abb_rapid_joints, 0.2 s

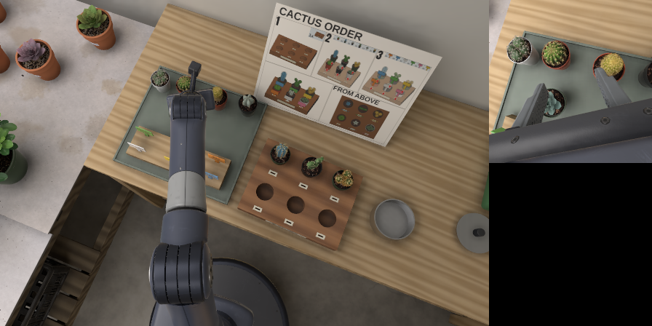R joints -15 37 64 5 45 -9, 680 176 134, 53 20 -82, 36 -93 1, 66. Torso joints 393. Base. Camera 279 -49 1048, 26 6 -96, 21 -98 0
MoveAbsJ [-14.7,36.5,63.7,4.6,45.5,-8.6], vmax, fine, tool0;
g_MoveTo 66.1;
Set_torso [392.5];
Set_base [0.0,0.0,0.0];

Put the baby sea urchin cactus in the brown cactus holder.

MoveAbsJ [-16.3,43.4,55.4,5.3,47.1,-9.9], vmax, fine, tool0;
Set_base [-0.1,0.1,0.0];
